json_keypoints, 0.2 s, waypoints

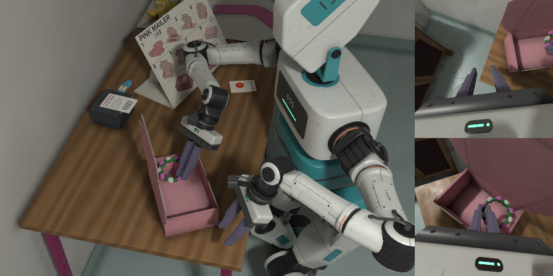R 460 -16 101, 47 27 -84, 51 -86 1, 12. L 404 252 146, 41 -8 -91, -1 -100 9, 43. Base. Camera 657 975 1247, -19 -69 -70, -96 27 0
{"right": {"points": [404.5, -48.6, 202.1, 452.3, -2.7, 100.7, 468.6, -30.2, 101.0]}, "left": {"points": [354.8, 261.9, 254.7, 403.9, 220.5, 148.5, 404.3, 283.1, 142.9]}, "base": [0.0, 0.0, 0.000]}

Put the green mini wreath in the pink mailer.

{"right": {"points": [405.4, -48.9, 167.8, 453.8, -3.9, 66.5, 469.1, -29.8, 66.8]}, "left": {"points": [354.9, 261.8, 254.7, 403.9, 220.4, 148.5, 404.4, 283.0, 143.0]}, "base": [-0.1, 0.0, 0.000]}
